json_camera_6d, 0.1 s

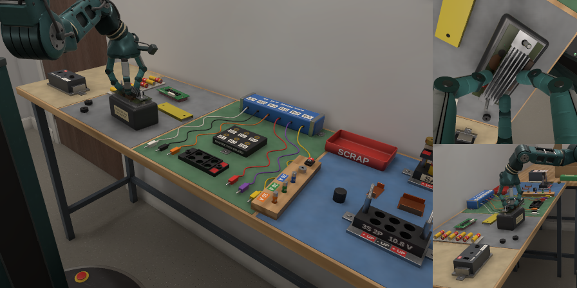R -265 -171 1028, -2 87 49, -72 33 -61, 38, tips 0 -29 153, 23 13 152, -23 13 152. Base. Camera 1272, 2 -87 -49
{"arm": {"position": [-0.265, -0.171, 1.028], "rotation": [0.697, 0.365, -0.617, -0.717, 0.331, -0.614], "gripper": 0.038, "thumb": [0.000, -0.029, 0.153], "index": [0.023, 0.013, 0.152], "middle": [-0.023, 0.013, 0.152]}, "base": [0.000, 0.000, 0.000]}

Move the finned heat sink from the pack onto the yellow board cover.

{"arm": {"position": [-0.265, -0.170, 1.030], "rotation": [0.697, 0.369, -0.616, -0.717, 0.331, -0.613], "gripper": 0.021, "thumb": [0.000, -0.022, 0.151], "index": [0.016, 0.009, 0.150], "middle": [-0.017, 0.009, 0.150]}, "base": [0.000, 0.000, 0.000]}
